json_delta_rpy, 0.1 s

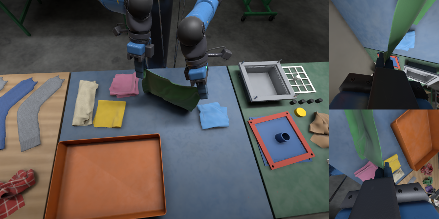R 395 -57 234, 38 -4 -92, 88 -30 38, 6. L 475 182 230, 44 38 -81, -89 30 -35, 6. Base. Camera 738 10 704, -39 5 -92, 0 100 6

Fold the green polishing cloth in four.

{"right": {"position": {"x": 7.7, "y": -3.0, "z": -5.1}, "rotation": {"roll": 0.1, "pitch": 0.8, "yaw": 0.0}}, "left": {"position": {"x": 7.6, "y": -2.8, "z": -5.2}, "rotation": {"roll": 0.1, "pitch": 0.7, "yaw": 0.0}}}
